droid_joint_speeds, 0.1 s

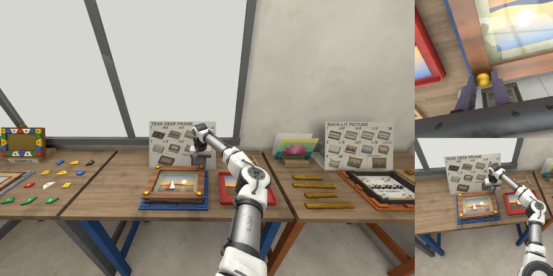R joints 27 87 -85 63 85 -94 -144, 889 41 73, 0 0 -100, 1 100 0, 26. Torso joints 673. Base. Camera 260 1 627, 86 1 -51, 1 -100 0

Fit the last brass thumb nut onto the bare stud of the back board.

[0.00, -0.04, 0.06, 0.00, -0.06, -0.02, 2.20, 0.80, 0.005, 0.000, 0.000, 0.00]
